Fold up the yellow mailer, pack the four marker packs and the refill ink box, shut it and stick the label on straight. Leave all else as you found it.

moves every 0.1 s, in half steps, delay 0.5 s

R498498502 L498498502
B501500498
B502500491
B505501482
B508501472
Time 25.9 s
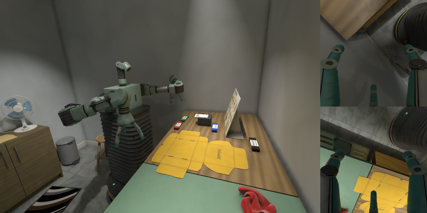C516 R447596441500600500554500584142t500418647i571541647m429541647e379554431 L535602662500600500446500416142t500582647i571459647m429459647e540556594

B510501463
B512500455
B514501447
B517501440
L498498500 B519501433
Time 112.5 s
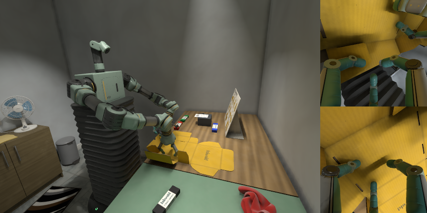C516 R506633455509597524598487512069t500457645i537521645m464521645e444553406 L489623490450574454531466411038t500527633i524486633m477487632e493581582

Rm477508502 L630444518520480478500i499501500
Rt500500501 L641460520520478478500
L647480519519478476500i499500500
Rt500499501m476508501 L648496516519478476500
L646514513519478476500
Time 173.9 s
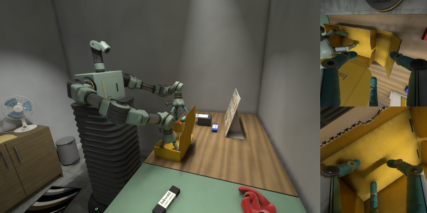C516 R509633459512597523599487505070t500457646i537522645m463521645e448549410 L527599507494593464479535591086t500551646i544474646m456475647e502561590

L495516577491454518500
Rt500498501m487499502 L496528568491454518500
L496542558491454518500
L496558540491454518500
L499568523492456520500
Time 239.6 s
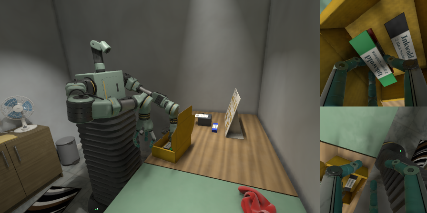C516 R471601430492599506417490555061t500461647i533519646m467519647e422533383 L521626460511599493417513554039t500534647i519484644m482485644e498570533

Lt500503500i510498502m489497502
Lt500499500i510498502m491498502
Li508498501
Li506499501m497500501
hold
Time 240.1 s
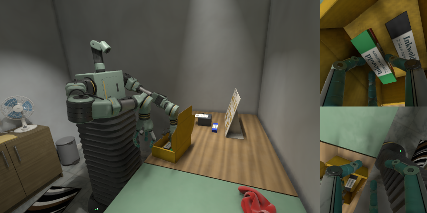C516 R472601430492599506417490555061t500461647i533519646m467519647e422533383 L521627460512599493417514554050t500540646i524482645m477482644e497571533

Li503499501
hold
Li501499500
Li500499500
Li499499500
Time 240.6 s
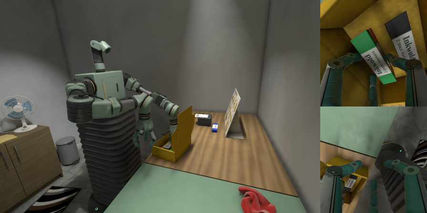C516 R472601430491599506417490555061t500461647i533519646m467519647e422533383 L521627460512599493417514554062t500539646i535481647m467480646e497571533

hold
Li498498500
L498494502
L498482502i498499499
L498468502
L499456504i498500499
L497446505i499500500
L485420517i500501500
L477398535
L480404572
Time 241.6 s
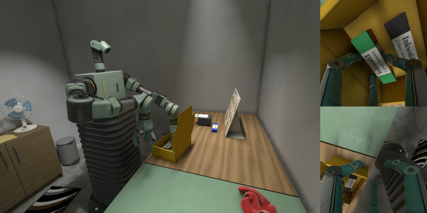C516 R472601430491599506417490555061t500461647i533519646m467519647e422533383 L521625460512599493417514554062t500539646i534480646m467481647e498570533

L490430608e539470600
L504462638e530488627
L513480653e519500641
L520492657
L526496658
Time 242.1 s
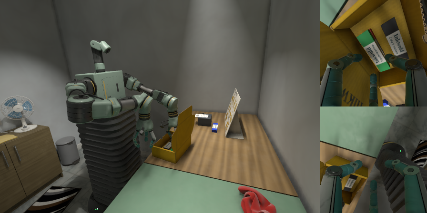C516 R472601430491599506417490555061t500461647i533519646m467519647e422533383 L519613462512599492417514553061t500539646i533481646m467481647e501565535

L540500653
L553500646e483500626
L571502638e476502613
L582502630e475502597
L593504626e476500581
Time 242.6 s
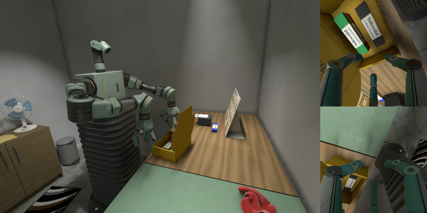C516 R472601430491599506417490555061t500461647i533519646m467519647e422533383 L520606488512599492417514553061t500539646i533481646m467481647e507561559

L591504616
L569502586
hold
hold
L501496506
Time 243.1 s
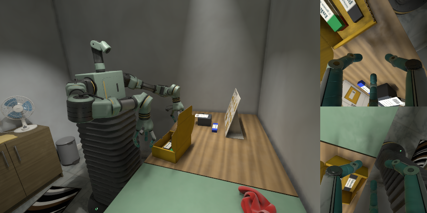C516 R472601430492599506417490555061t500461647i533519646m467519647e422533383 L534607518511599492417514554061t500539646i533481646m467481647e503561588

hold
L498496500
B501501499
B506506490
B515516473
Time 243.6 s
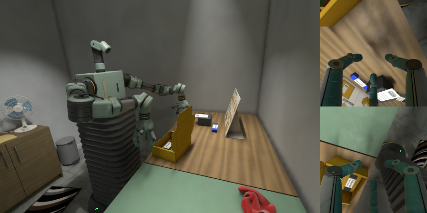C516 R472601430491599506417490555061t500461647i533519646m467519647e422533383 L543607529511599493417514554061t500539646i533481646m467481647e501560594

B525527454
B532535442
B536538438
B534536442
B527529453
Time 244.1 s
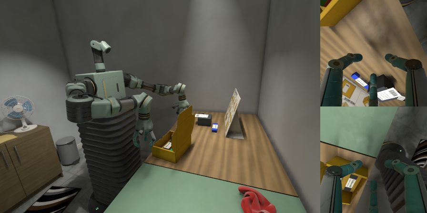C516 R471601428492600506419490557061t500461647i533519646m467519647e421533384 L546606526512599492418514556061t500539646i533481646m467481647e507560592

B516518470
hold
hold
hold
hold
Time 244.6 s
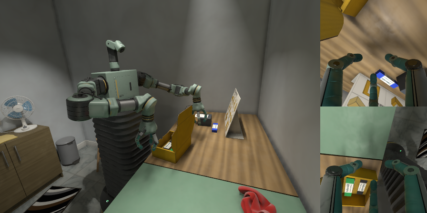C516 R477601423492599507431489571061t500461647i533519646m467519647e418533387 L568608505509599490430513570061t500539646i533481646m467481647e537560578

hold
hold
hold
hold
hold
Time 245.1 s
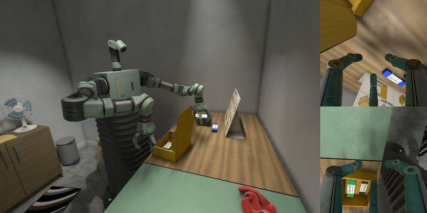C516 R474601421494600508433490574061t500461647i533519646m467519647e415533388 L568606500510599490433514573061t500539646i533481646m467481647e545560573

hold
hold
hold
hold
L511498545500500502500t500503500i503498500m497499500
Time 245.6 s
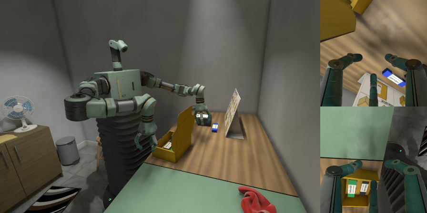C516 R476601422493599508433490574061t500461647i533519646m467519647e416533389 L570607500509599490433514573061t500539646i533481646m467481647e545560573

L522496587502502502500t500511500i510494500m490494500
L534496626503502504500t500519500i517490500m483490500
L537496641503502504500t500517500i516491500m484491500
L540496643503502505500i510494500
L540498643505502505500t500504500
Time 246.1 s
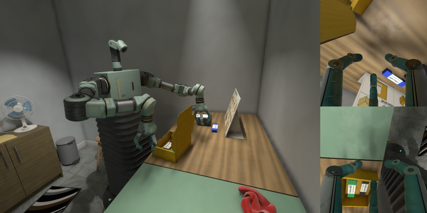C516 R476601422493599508433490574061t500461647i533519646m467519647e416533389 L570607500509599490433514573061t500539646i533481646m467481647e545560573

L542498643
L539498641505502503500e471474579
L540496643505502503500
L540496643503504505500
L540496643503504505500
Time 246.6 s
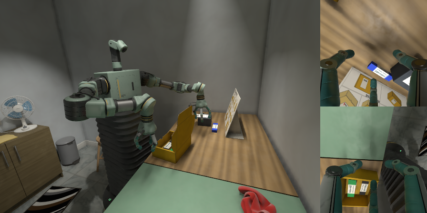C516 R476601422493599508433490574061t500461647i533519646m467519647e416533389 L576607524507599492433511574102t500559647i551471647m449471647e543556590

L540496643
L539496641505502503500
L540496643505502503500
L539496641505502503500
L539496641505502503500
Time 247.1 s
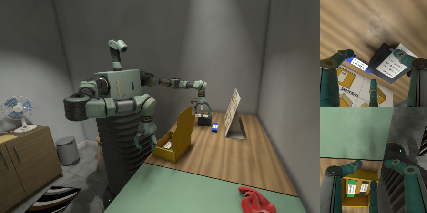C516 R476601422493599508433490574061t500461647i533519646m467519647e416533389 L585607552503600494434507575103t500560647i552470647m448470647e537549607

L538496643505502503500
L537500639505502505500
L531526620
L523552591503502504500
L511552555
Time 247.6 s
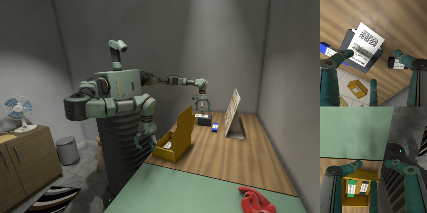C516 R476601422493599508433490574061t500461647i533519646m467519647e416533389 L593607579500600496435503576103t500560647i552470647m448470647e532542617

L504534528502502502500
hold
hold
hold
hold
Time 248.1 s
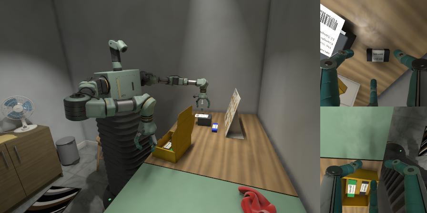C516 R476601422493599508433490574061t500461647i533519646m467519647e416533389 L599612603497600498436499577103t500560647i552470647m448470647e532542617

hold
hold
L496496499
L495494497
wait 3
L496522501
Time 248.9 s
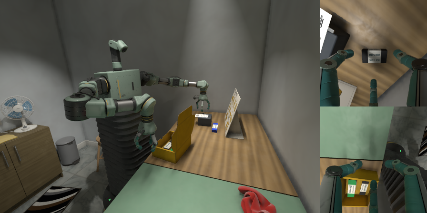C516 R476601422493599508433490574061t500461647i533519646m467519647e416533389 L600615606496600499437498578103t500560647i552470647m448470647e533545615

L496546503
L495568503
L496572503
L496564503
L496552501
L494542501
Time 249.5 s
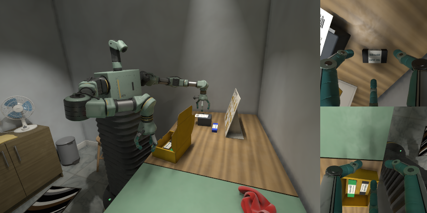C516 R476601422493599508433490574061t500461647i533519646m467519647e416533389 L600616606496600499437498578103t500560647i552470647m448470647e533546614

L496536499
L496524501
hold
hold
Lt500493500i496502500m503502500
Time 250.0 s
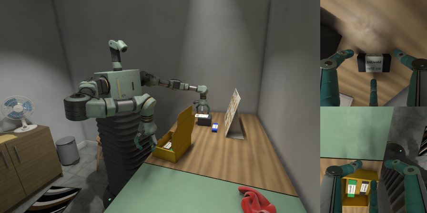C516 R476601422493599508433490574061t500461647i533519646m467519647e416533389 L600630606496600499437498578103t500560647i552470647m448470647e533553610

L496496499t500485500i490506500m510506500
Lt500487500i490506500m510506500
Lt500493500i490506500m510506500
Li490506500m510506500
Lt500491500i490506500m510506500
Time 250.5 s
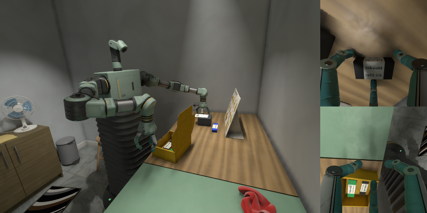C516 R476601422493599508433490574061t500461647i533519646m467519647e416533389 L600634606496600499437498578103t500560647i552470647m448470647e534555608

Lt500489500i490506500m511506500
Lt500492500i499500500m501500500
Lt500498499i494502498m507504498
Lt500494497i488505496m515510495
Lt500490497i483508495m520513494
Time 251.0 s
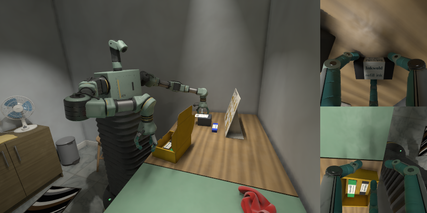C516 R476601422493599508433490574061t500461647i533519646m467519647e416533389 L600634606496600499437498578075t500546647i539478647m461478647e534555608

Lt500490497i485506496
L496492499t500489497i484504496m523512493
L496476499t500491498i486500497m521511494
L496452501i487497498m521512494
L496414501i487496498m520513494
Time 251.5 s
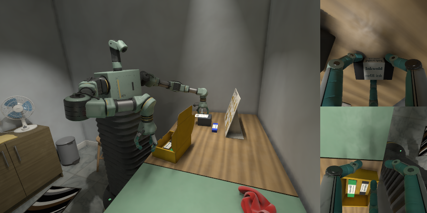C516 R476601422493599508433490574061t500461647i533519646m467519647e416533389 L600634606496600499437498578061t500539646i532484646m464480647e534555608

L495384497
L485368479500504500500
L473374457500506500500i487496497m521514493
L454406424500512500500
L440442398500516502500
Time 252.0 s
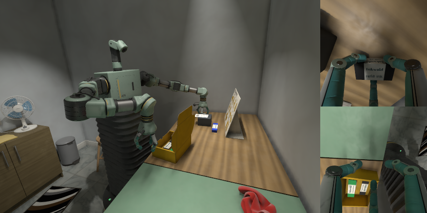C516 R476601422493599508433490574061t500461647i533519646m467519647e416533389 L600630606496600499437498578055t500534645i528488645m464479647e533552611

L430472378500520502500t500493498i489504496m523512494
L426486370501520504500
L426492368500520502500
L424494369500520502500
L424496369500520502500i487501497m521513494
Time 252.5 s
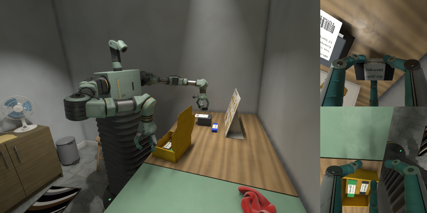C516 R476601422493599508433490574061t500461647i533519646m467519647e416533389 L597610601497600500439498579055t500534645i527487645m462479647e531541618

L423494367500522502500
L426494368500522502500
L425494366500522502500i487500496m520514494
L426494368498520502500
L425494366498520502500
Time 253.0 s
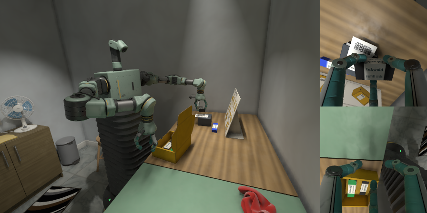C516 R476601422493599508433490574061t500461647i533519646m467519647e416533389 L584607576496600501450497587055t500534645i528489645m464479647e531541619

L424494369500520502500t500492498i487499497
L422494371501522504500
L413494377500522502500
L403494387500522502500e527528405
L390494400500522502500e520528410
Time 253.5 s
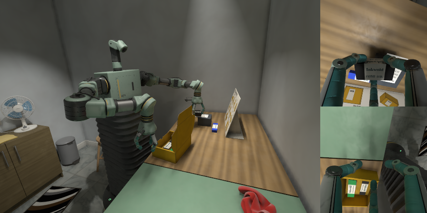C516 R476601422493599508433490574061t500461647i533519646m467519647e416533389 L569606548495600502464496593054t500534645i527489644m463480647e537549606

L377494411498520502500
L371496418499520504500
L370496423499520504500
L373498418501520504500e510520390
L381498410500522502500i487498497e507520374
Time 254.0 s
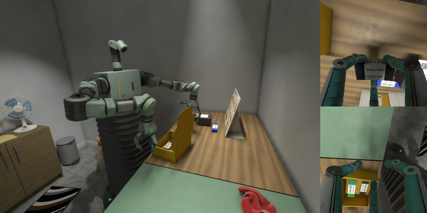C516 R476601422493599508433490574061t500461647i533519646m467519647e416533389 L555606525493600503476495597055t500534645i527489645m462480647e543554592

L395500395500522502500e500522359
L411500384498520502500e489518349
L423500373498516502500e481516347
L432500367498512502500e470512347
L436500366e461510349
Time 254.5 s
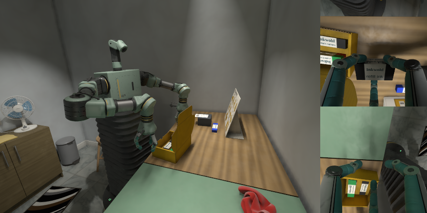C516 R476601422493599508433490574061t500461647i533519646m467519647e416533389 L529606507492600504492495600055t500534645i527489645m462480647e546559569

L441500371e455508360
L456500407500502500500e463506399
L475500446
L490498482
hold
